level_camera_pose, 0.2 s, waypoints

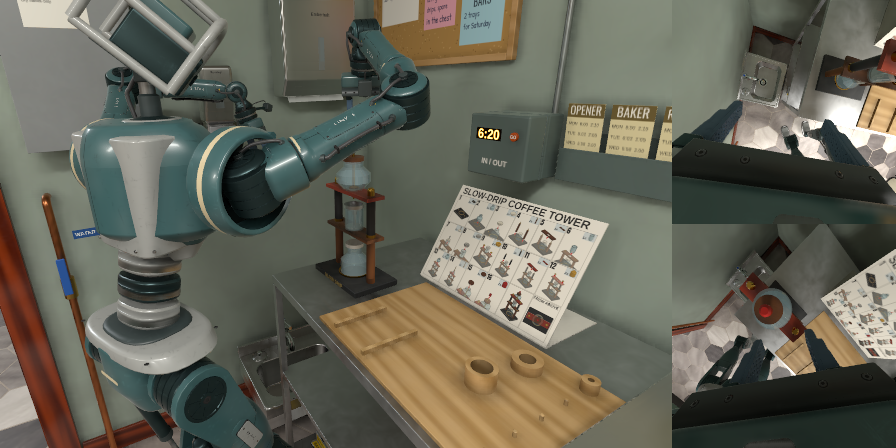R 69 100 1060, 0 97 22, 100 0 -2, 57. L -237 219 1282, 29 95 8, 50 -9 -86, 110. Base. Camera 566, -1 33 94, 100 2 0
R517525515500597522600500498057 L441555571529595508550491414110 B500500500

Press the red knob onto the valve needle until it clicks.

R525524502500598522600500498060 L441555570
